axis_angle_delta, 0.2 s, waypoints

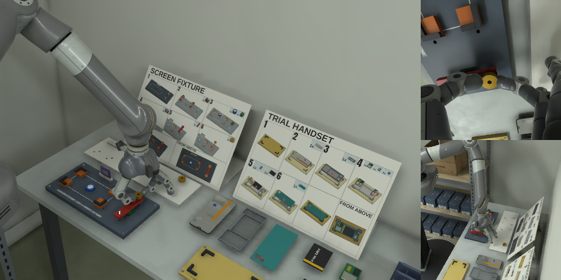R 502 -181 49, 0 0 -100, 85 -52 0, 19, tips 0 -24 158, 30 95 176, 0 18 160, -30 95 176. Base. Camera -378 -623 964, 79 21 -58, 31 -95 8

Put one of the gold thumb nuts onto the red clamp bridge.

position: -0.1 0.0 0.0; rotation: 0.00 0.00 -1.00 23.0; gripper: 0.4; thumb: 0.0 0.5 -0.2; index: 0.0 0.0 0.0; middle: 0.0 -0.8 -0.3; ring: 0.0 0.0 0.0
